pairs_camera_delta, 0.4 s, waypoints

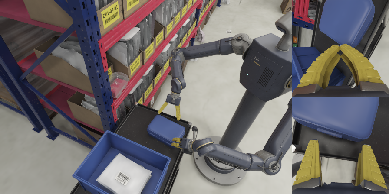R 157 135 1340, -24 94 26, -92 -30 24, 110. L 169 270 1145, -51 10 86, 82 36 44, 0. Camera 1959, -1 -69 -72

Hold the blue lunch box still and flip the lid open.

R: position x=-24 y=+1 z=+7 rotation rx=-2.6 ry=-0.8 rz=-3.2 | L: position x=+46 y=+2 z=+6 rotation rx=+2.8 ry=-1.2 rz=-17.3 grip=+1
